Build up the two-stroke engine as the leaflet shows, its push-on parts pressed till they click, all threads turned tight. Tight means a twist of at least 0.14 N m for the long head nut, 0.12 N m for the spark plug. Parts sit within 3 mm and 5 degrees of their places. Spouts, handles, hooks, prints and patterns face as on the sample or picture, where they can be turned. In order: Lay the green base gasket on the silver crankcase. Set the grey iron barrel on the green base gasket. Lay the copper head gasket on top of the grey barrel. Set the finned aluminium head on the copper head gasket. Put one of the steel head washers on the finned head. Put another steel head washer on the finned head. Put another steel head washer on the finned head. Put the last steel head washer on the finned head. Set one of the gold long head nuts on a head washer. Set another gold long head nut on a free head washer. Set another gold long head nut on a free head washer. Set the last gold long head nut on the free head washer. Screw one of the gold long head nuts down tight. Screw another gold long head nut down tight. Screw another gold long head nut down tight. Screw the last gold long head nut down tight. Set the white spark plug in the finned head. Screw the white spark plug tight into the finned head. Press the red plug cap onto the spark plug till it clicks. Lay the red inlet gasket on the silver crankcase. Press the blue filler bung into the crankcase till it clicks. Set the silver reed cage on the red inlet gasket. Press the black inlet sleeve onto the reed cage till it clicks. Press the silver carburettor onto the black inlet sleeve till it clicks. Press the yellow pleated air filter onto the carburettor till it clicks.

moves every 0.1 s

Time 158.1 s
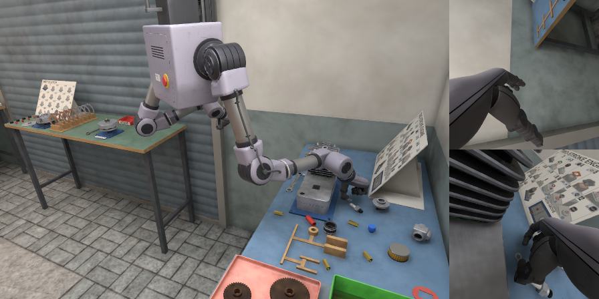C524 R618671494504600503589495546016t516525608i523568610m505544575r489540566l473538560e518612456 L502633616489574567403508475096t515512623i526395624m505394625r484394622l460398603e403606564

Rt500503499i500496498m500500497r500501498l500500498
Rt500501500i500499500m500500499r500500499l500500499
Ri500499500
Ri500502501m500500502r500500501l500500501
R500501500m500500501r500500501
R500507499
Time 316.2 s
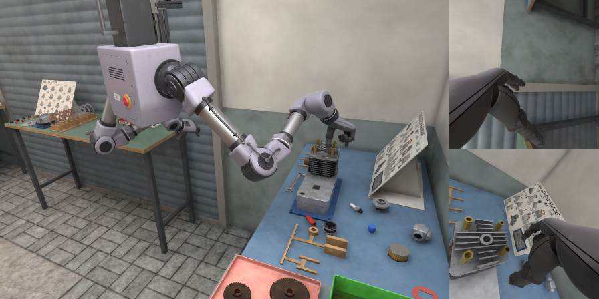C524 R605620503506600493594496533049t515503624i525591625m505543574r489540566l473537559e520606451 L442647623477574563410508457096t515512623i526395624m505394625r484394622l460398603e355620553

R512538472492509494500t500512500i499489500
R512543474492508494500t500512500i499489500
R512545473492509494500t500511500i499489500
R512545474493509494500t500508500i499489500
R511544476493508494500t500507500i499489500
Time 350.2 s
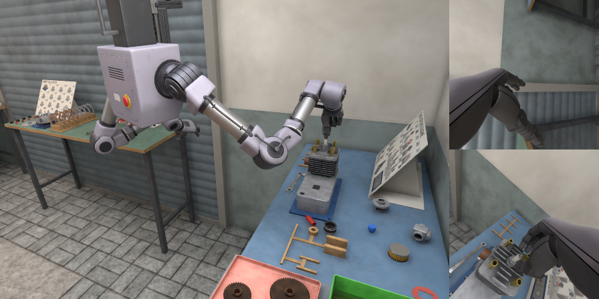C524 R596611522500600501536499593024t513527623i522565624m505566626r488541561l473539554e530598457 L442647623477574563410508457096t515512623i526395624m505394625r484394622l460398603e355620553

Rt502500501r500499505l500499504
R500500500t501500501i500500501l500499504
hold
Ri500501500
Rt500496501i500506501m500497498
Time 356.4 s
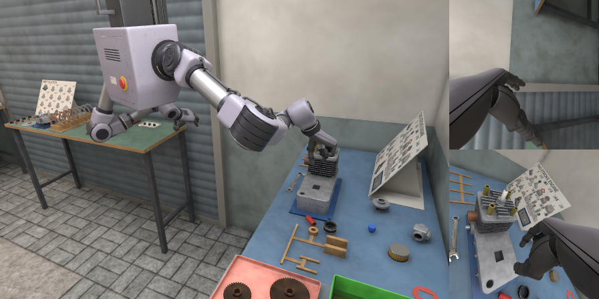C524 R579625485495600497597506524020t515522624i523570625m505543575r489540566l473538560e513560412 L442632623477574563410508457096t515512623i526395624m505394625r484394622l460398603e355605553

R485539469500512496500
R484540469501510496500
R484539470501508496500
R486538472501507497500
R488538476502505498500
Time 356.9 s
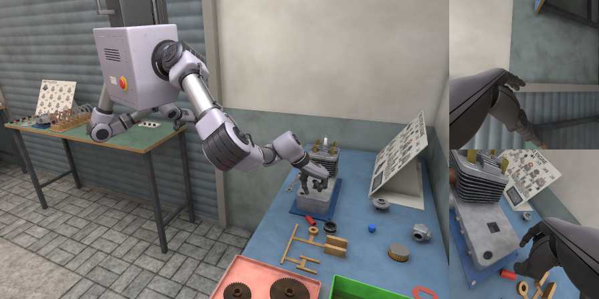C524 R571647468501600499600499506020t515522624i523570625m505543575r489540566l473538560e495571408 L442632623477574563410508457096t515512623i526395624m505394625r484394622l460398603e355605552

R492535483502503498500
R496532490
R498529496
R499525499
R500514500
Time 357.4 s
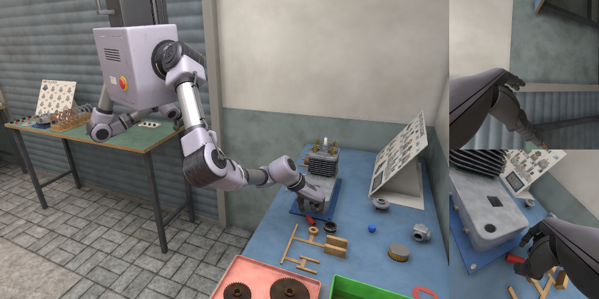C524 R569664463503600501600497503020t515522624i523570625m505543575r489540566l473538560e482586415 L441632623476574563410508457096t515512623i526395624m505394625r484394622l460398603e355605552

R501505500
hold
hold
hold
R499507501
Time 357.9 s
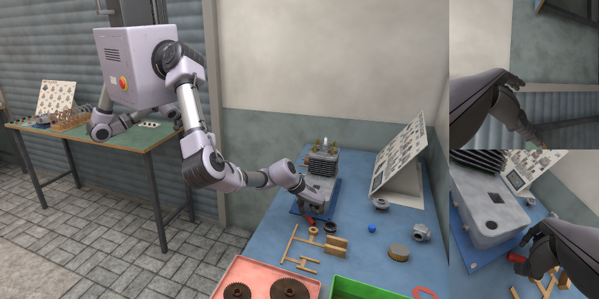C524 R569665463503600501600497504020t515522624i523570625m505543575r489540566l473538560e481588416 L442632623477574563410508457096t515512623i526395624m505394625r484394622l460398603e355605552

R499514501
R499515501
R500511500
R501506500
hold
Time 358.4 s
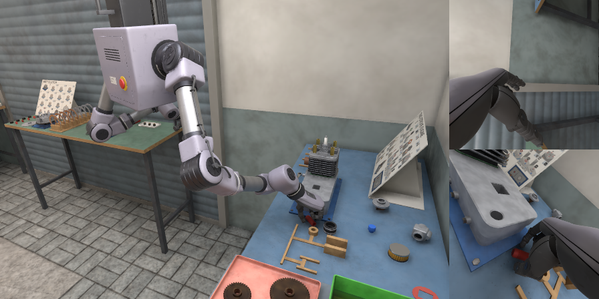C524 R569671463503600501600497503019t515522624i522568625m505543575r489540566l473538560e479592421 L442632622477574563410508457096t515512623i526395624m505394625r484394622l460398603e355605552

Ri500502501
hold
Rt500501500i500501501
Rt500504500i500498500
Ri500496500
Rt500504500i500495500
Rt500504500i500496500
Ri500495500
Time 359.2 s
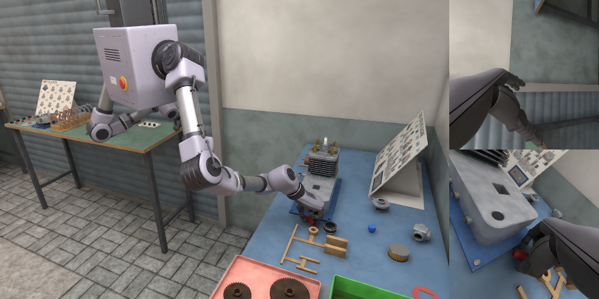C524 R569671464503600501600497504012t515527624i522563626m505543575r489540566l473538560e479593421 L441632623476574563410508457096t515512623i526395624m505394625r484394622l460398603e355605552

Rt500504500i500495500
Rt500504500i500495500
Rt500501500
Rt500507498i499492497m500500498r500500499l500500499
Rt502515495i499484493m500500497r500500497l500500497
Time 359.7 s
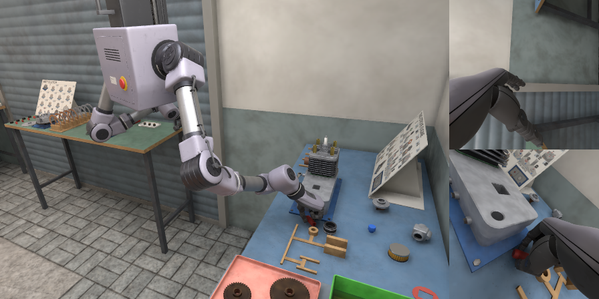C524 R569671464503600501600497503007t515529624i521559626m505543574r489540566l473538560e479593421 L442632623477574563410508457096t515512623i526395624m505394625r484394622l460398603e355605552

Rt502523492i498479490m500500497
Rt503522492i498481491m500500497r500500497
Rt504522492m500500497r500500497l500500498
Rt506522493i498481492m500500497l500500498
Rm500500497r500500497l500500498
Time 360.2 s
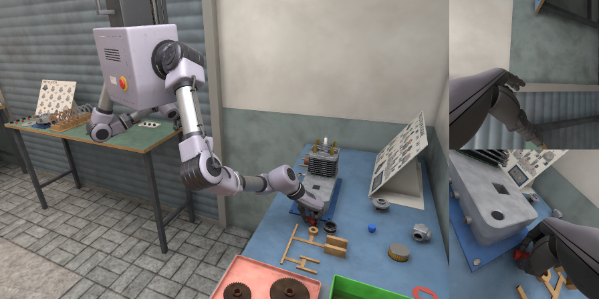C524 R569671464503600501600497503004t512531623i521557625m505544569r489540561l473538556e479593421 L441632623477574563410508457096t515512623i526395624m505394625r484394622l460398603e355605552

Rm500500497r500500497l500500498
R500499500
R500493500t506521493i498480491m500500497r500501497l500501498
R498487500
R491484501
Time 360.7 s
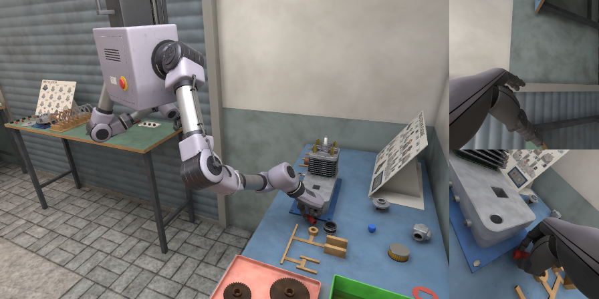C524 R568668464503600501600497503004t513531624i521557625m505544565r488541557l473538553e480590419 L441632623477574563410508457096t515512623i526395624m505394625r484394622l460398603e355605553

R483485504t506521492m500501498r500501499l500501498
R474487507
R469490509
R470499508
R472506507
